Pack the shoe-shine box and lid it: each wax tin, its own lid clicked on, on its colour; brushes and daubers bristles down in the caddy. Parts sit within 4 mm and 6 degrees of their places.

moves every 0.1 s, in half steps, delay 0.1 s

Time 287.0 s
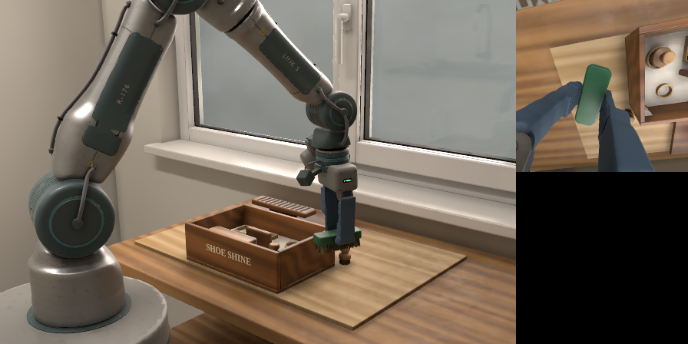C515 R533616556504600500475500597032e462492523

R435488599503550496500
R436492599502550498500
R437494598502548498500
R438492598502548498500
R435492598502548498500
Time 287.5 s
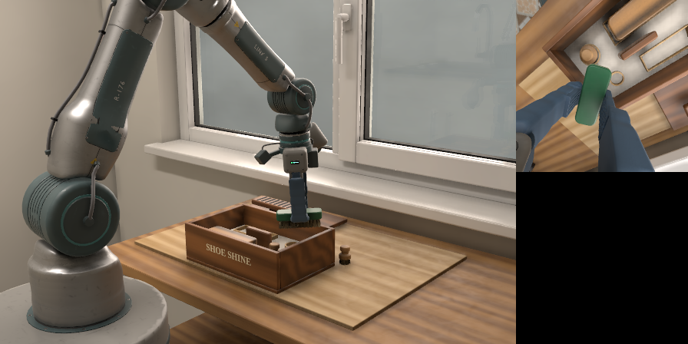C515 R517614581507600499517500598032e455492532

R436492597501550498500
R438494596501550497500
R445506584499548498500
R454520570499546498500
R470532543499538498500
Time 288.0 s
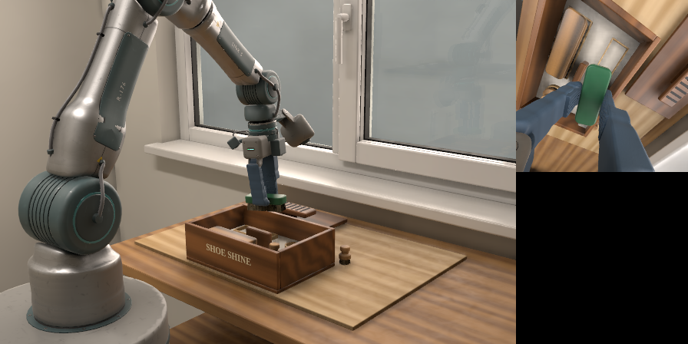C515 R502615604509599494556500583032e451496545

R486534518502526499500
R497522503502514499500
hold
hold
hold
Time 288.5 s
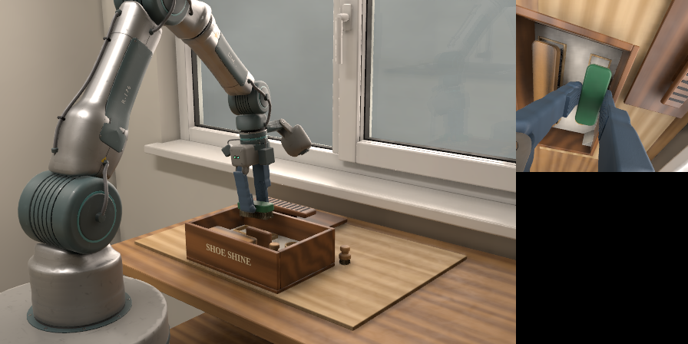C515 R500620608509599493569499572032e452499548

hold
R500498497
R501498496
hold
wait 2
R500512497
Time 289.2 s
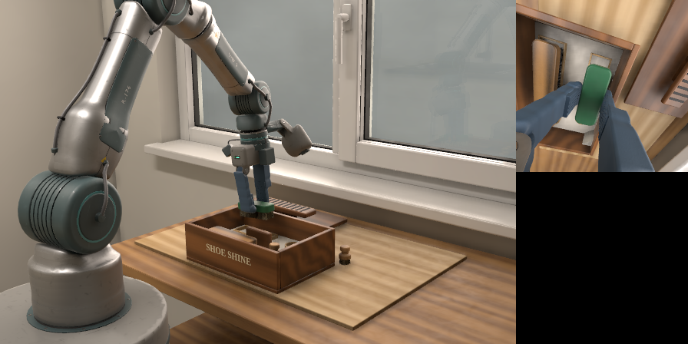C515 R500620608509599493569499572032e452499548

R500528497503498500500
R500536497
R500532497501500499500
R499524499
R497518500
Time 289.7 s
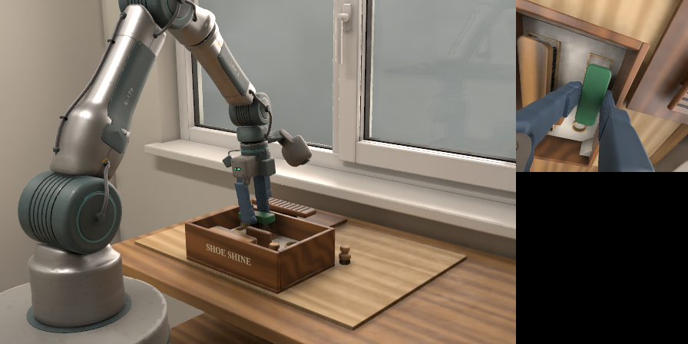C515 R500628608509599494569498573032e454501551

R494508503
R493504504501500501500
R494504503508500509500
R499508499514500514500
R503510494511500511500
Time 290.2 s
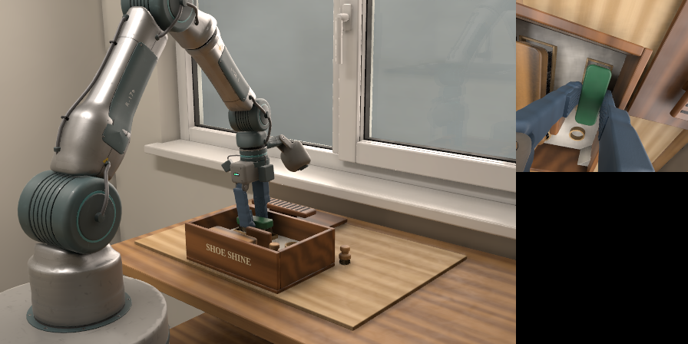C515 R499631609505600498569498572032e456502551

R501510496
hold
hold
hold
R500500497500500500510
R500500497500500500508
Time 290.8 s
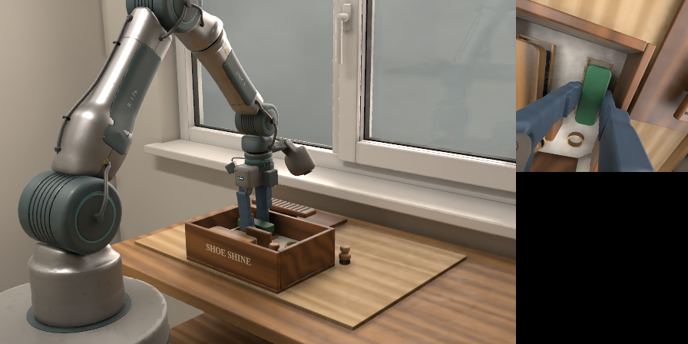C515 R499632608502600500569498572032e457502551

hold
hold
hold
R501492501
R503486503
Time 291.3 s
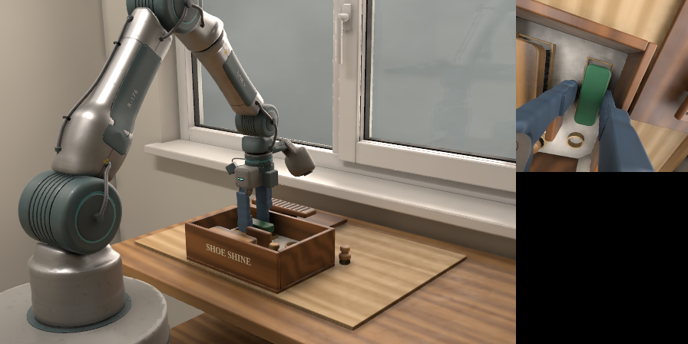C515 R500632608502600500569498572041e457502551

R501466501
R499444499
R499416499
R503400497500496500500
R517406489500476500500
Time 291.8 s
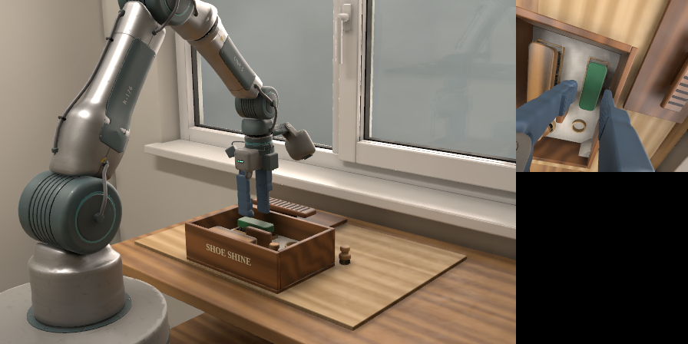C515 R500617609502600501568498573041e453497545

R537428478500454500495
R566468466499442501500
R590500457498442501500
R601520451498444501500
R603520450500446500500
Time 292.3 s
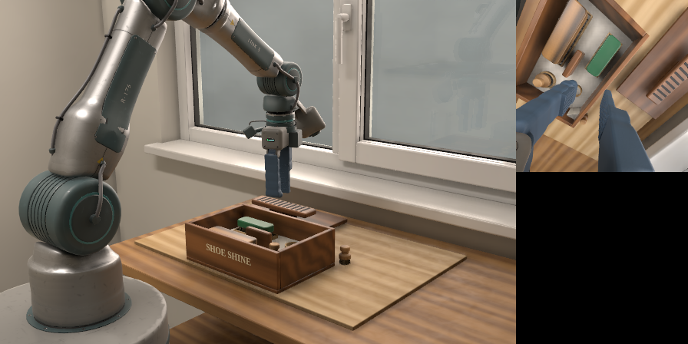C515 R517610601500600501530499595040e459497540

R599520448499446498500
R597522449498444498500
R595528453498444498500
R585536457498446498500
R554556472500458498500
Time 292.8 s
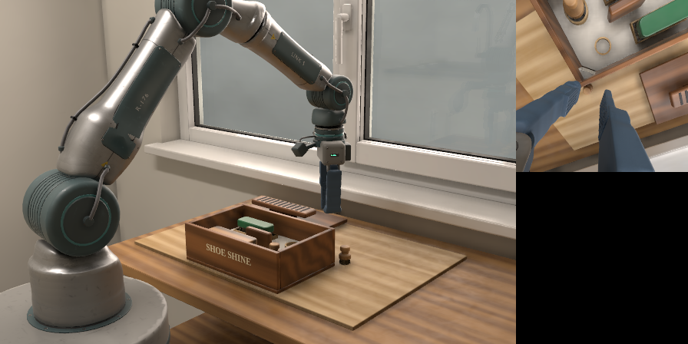C515 R541617589500600500483500599036e474505540

R522572487500474498500
R502568499500488500500
R498548501
R498522501
R496508499
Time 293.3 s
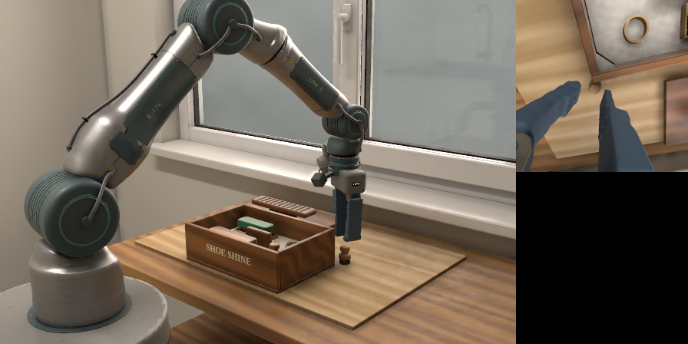C515 R544631587499600500471500596036e480511542

hold
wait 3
R498496501
hold
R495496503
hold
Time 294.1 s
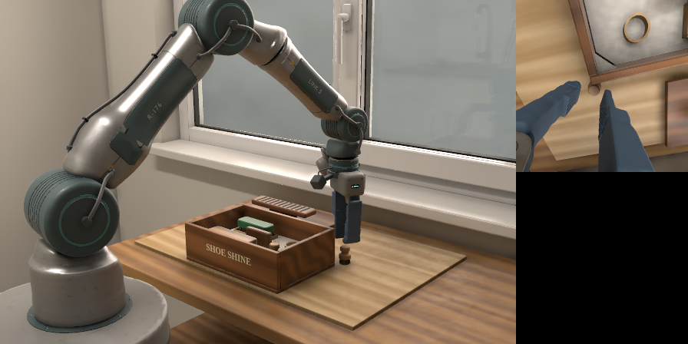C515 R544631588500600500471500596036e480511542

hold
hold
R501514498
R501530498
R499538498
R498530499501500498464
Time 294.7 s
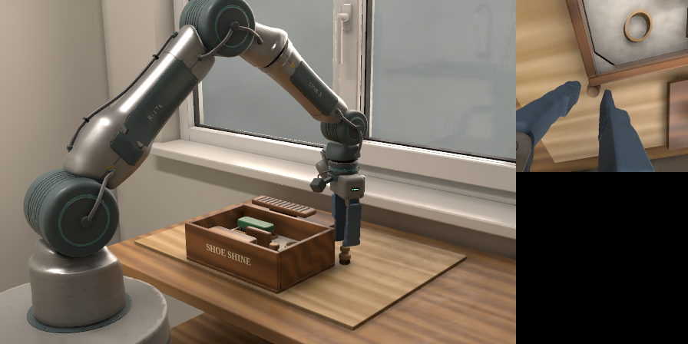C515 R544635588500600500471500596036e482514544

R499516498
R499506496
R500498494
hold
hold
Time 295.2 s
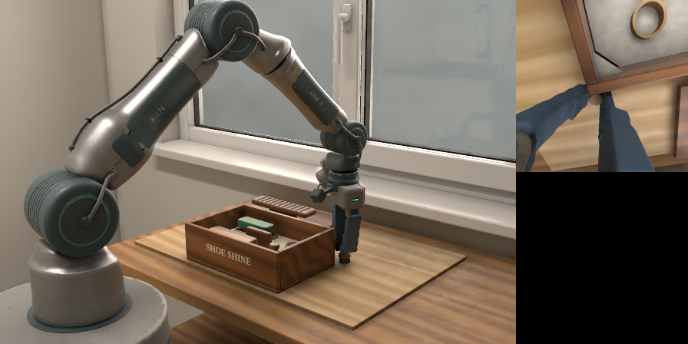C515 R544639587500600500471500596020e482514544

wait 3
R498500499
hold
hold
R498476499
R497448497
R498414499
R496398499
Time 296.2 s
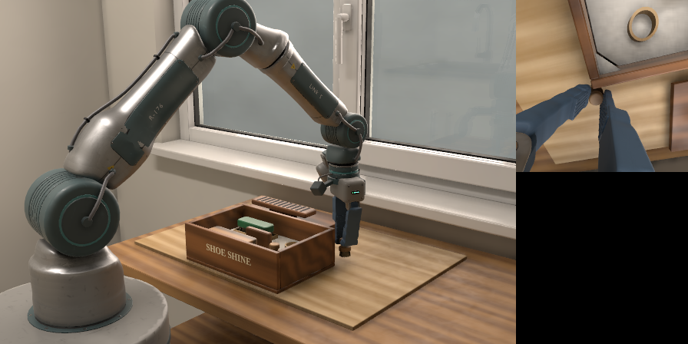C515 R544630587501600500471500596020e479510541

R498396499499496502500
R496406499499490502500
R492426500501480502500
R481442500504468501500
R471464498504462501500
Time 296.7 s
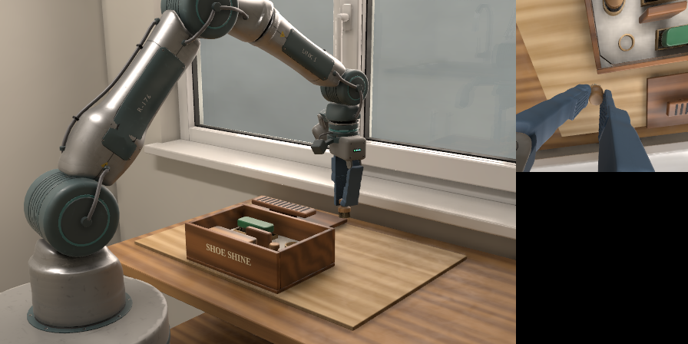C515 R543609587499600501459498591020e472503537

R460482498504462502500
R447502498503462504500
R437514497502462504500
R430524496504462505500
R430528496505462504500
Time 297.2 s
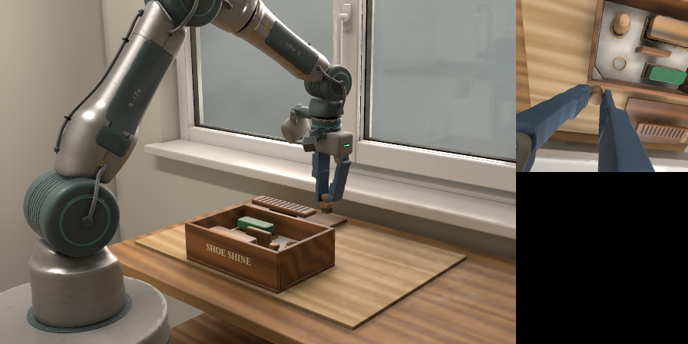C515 R530610586496600504431495572020e466498534

R429530496504462504500
R431526496503462503500
R441522496503468503500
R455516497502476503500
R474508498499486503500
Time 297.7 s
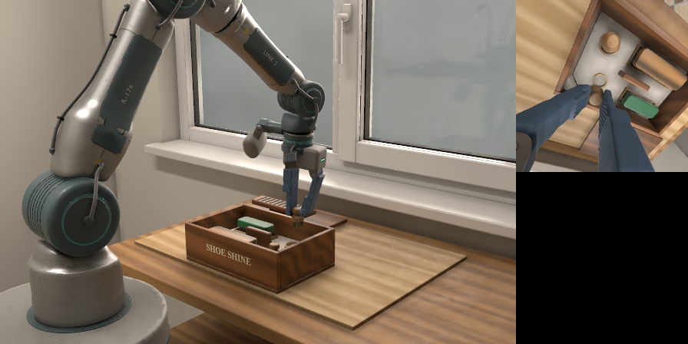C515 R515617585493600505413491549020e460495533

hold
R499498498500500500500
hold
hold
R500516500
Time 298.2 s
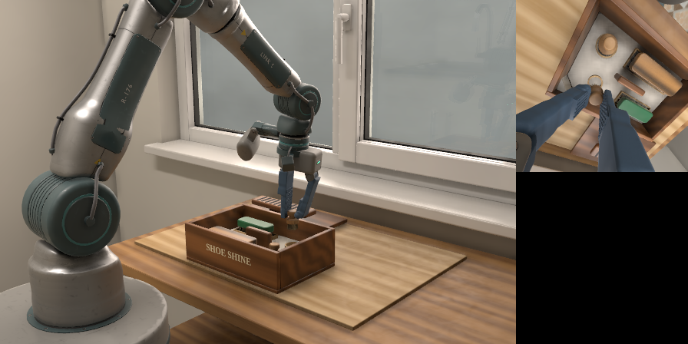C515 R514617585492600505412491547020e460495533

R500532500
R500542500
R500536500
R499528498
R499520498
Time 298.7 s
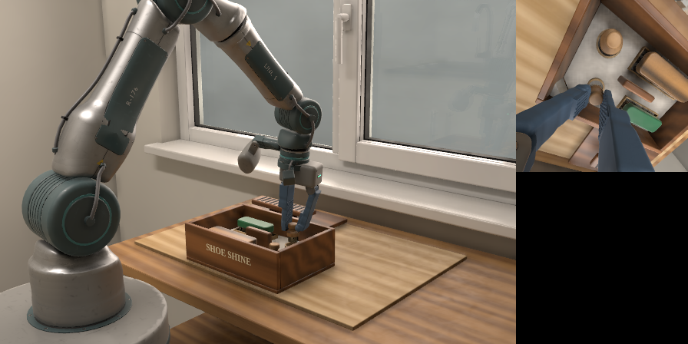C515 R514626586492600505412491547020e464498537

R497516499
R497514499
hold
R499500498
hold
hold
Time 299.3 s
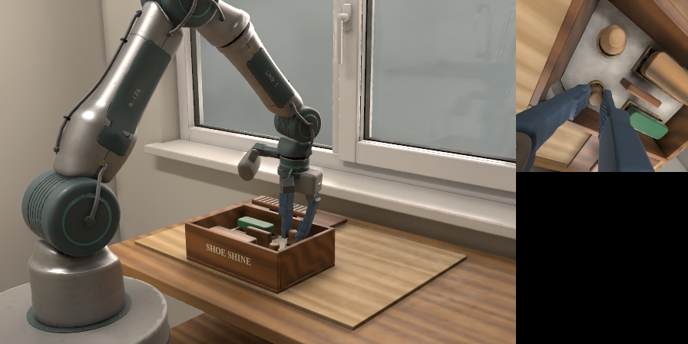C515 R514629586492600505412491547020e465499538

R499500498500500500512
hold
hold
hold
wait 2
R497494499
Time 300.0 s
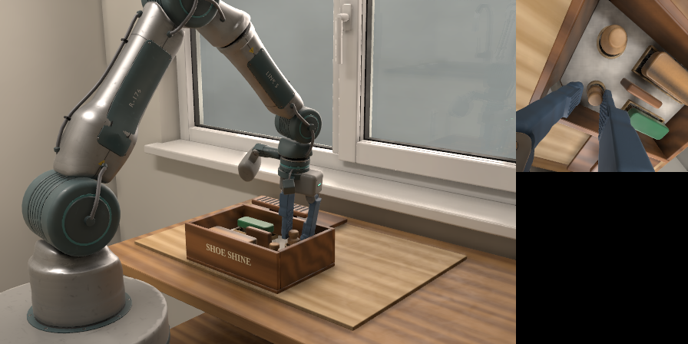C515 R514629585492600505412490547032e466499538

R494490501
R494478501
R496460500500498500500
R498442508500486500500
R496432521499466498500
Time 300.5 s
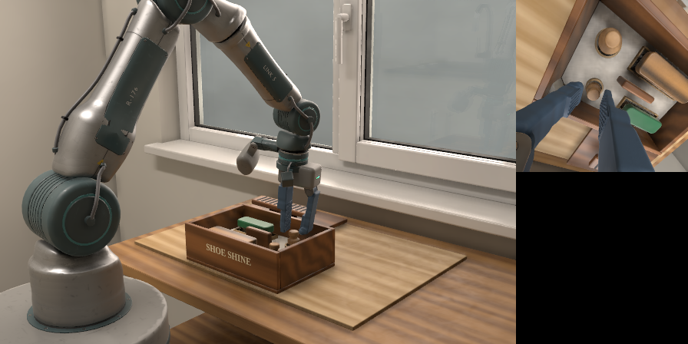C515 R513622586492600505411491544032e462497536

R495444547499452498531
R491472573499446498500
R490500593499446498500
R490514602499448498500
R490518603500448498500
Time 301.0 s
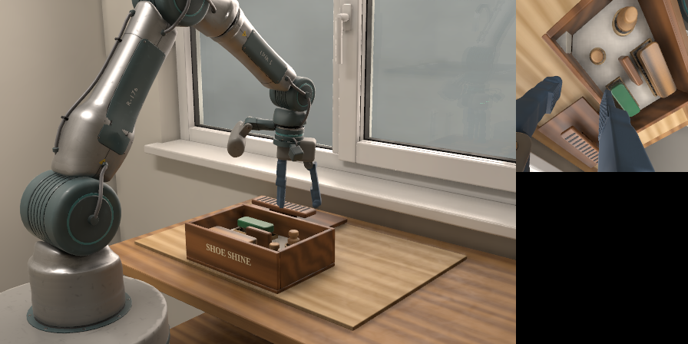C515 R512617604492600500400492502063e462501545

R491518603502450498500
R490518604502450498500
R490518604502450498500
R491520602502450498500
R492520602502452499500
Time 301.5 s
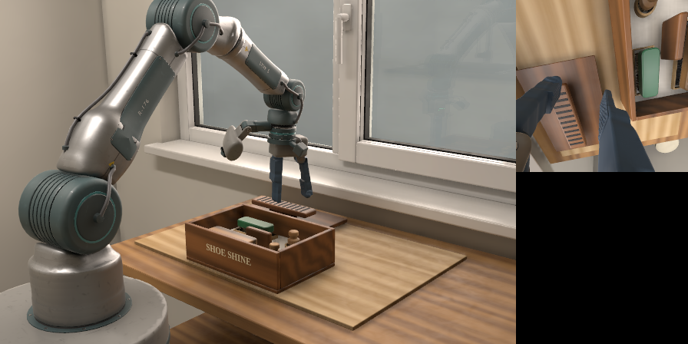C515 R510622631494600497409493459063e464514562

R492518596503454497500
R493518586502456496500
R495520562501464498500
R498526536503472500500
R499522514503482500500
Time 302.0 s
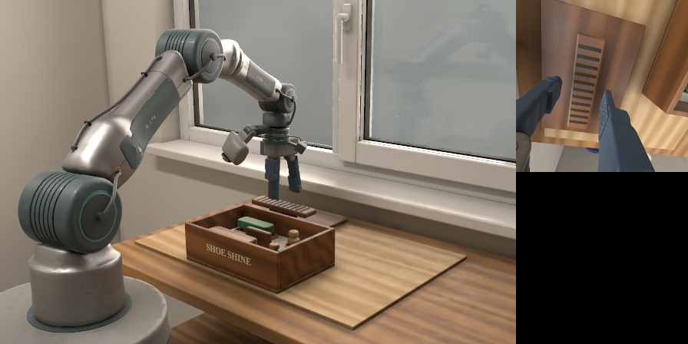C515 R509628650496600496428494431063e465529575

R500510503
hold
hold
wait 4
R501496496
hold
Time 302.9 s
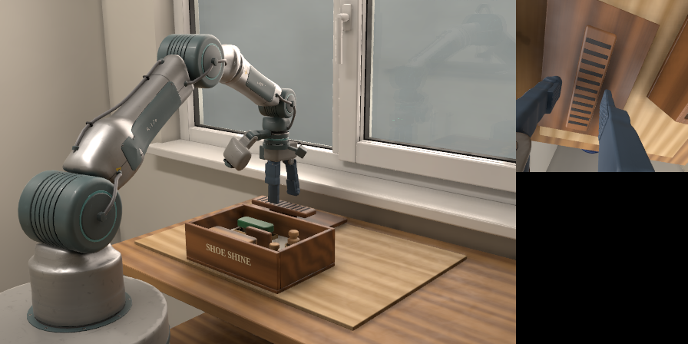C515 R509630650496600497431495428063e465530576

hold
hold
R500512497
R500526497501498499500
R500536497
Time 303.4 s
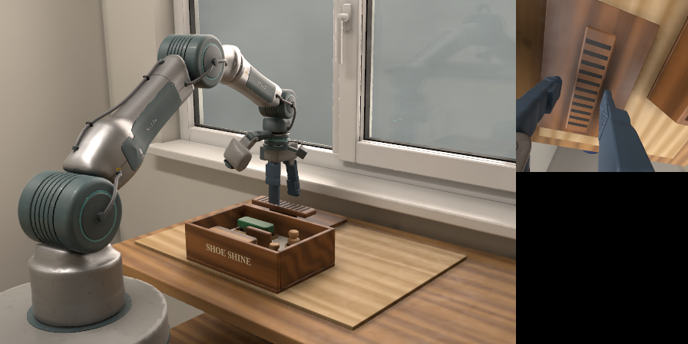C515 R509633650497600497431495428063e466531576

R499530499
R500526497
R500520497500500500460
R501512499500500500460
R501504501500500500460
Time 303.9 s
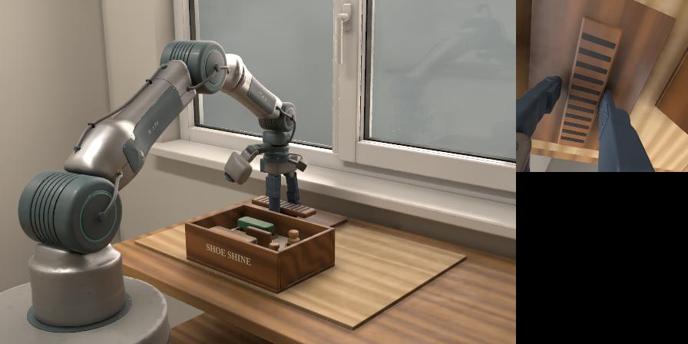C515 R509639650497600497431496427057e467534577

R501498501500500500460
R501496499500500500490
R501496499500500500490
R501496499500500500490
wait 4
R501472499
R500446497
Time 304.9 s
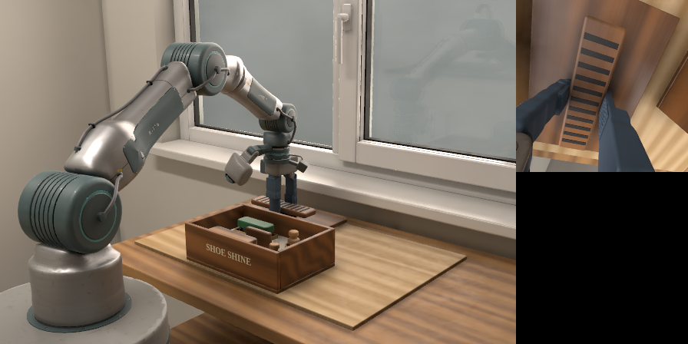C515 R509639650497600496431495427047e467534577

R499414490
R494400477501500501500
R490402459
R486416441
R479438422499500501500
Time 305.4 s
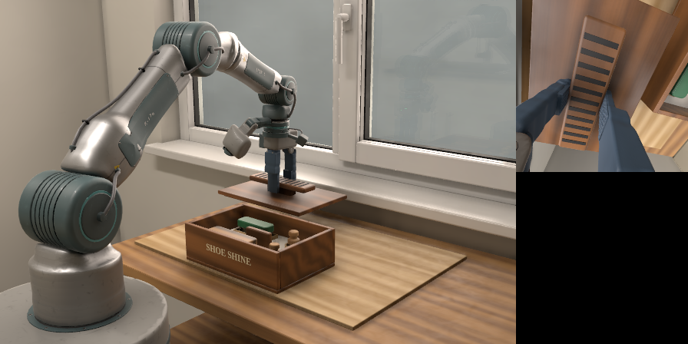C515 R508618644496600497431495427047e463520569

R476454411
R476472403
R475482400499500501500
R474488401
R474488401
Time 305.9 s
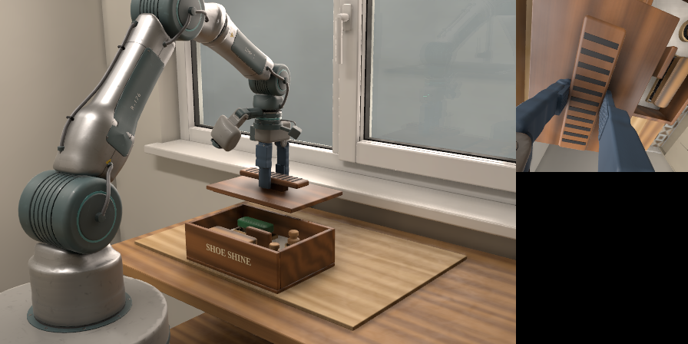C515 R501612620495600496432494427047e457503553

R474488401499500501500
R475486400
R474486401500500503500
R475488403
R475490406499500501500
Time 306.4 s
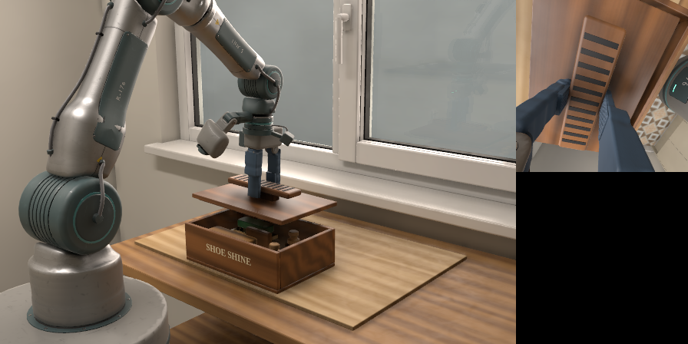C515 R495610596493600497432493427047e449492536

R478492414
R484504439
R491516466
R496516487499500501500
hold
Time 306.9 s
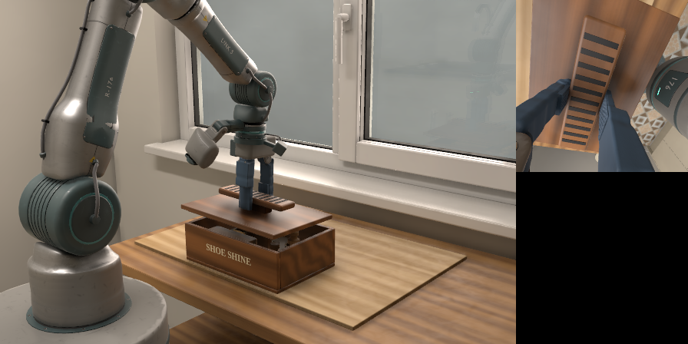C515 R492612583492600495432491427047e446489530

R499496499
hold
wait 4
R499496501
hold
hold
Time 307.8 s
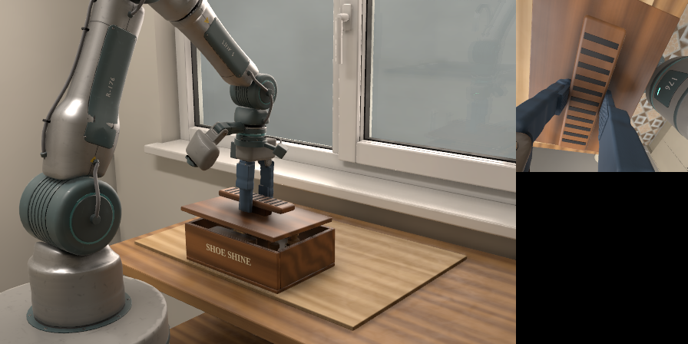C515 R492613583492600495432491427047e447489530

hold
R499502499501500499500
R500510497
R500514497
R503510497
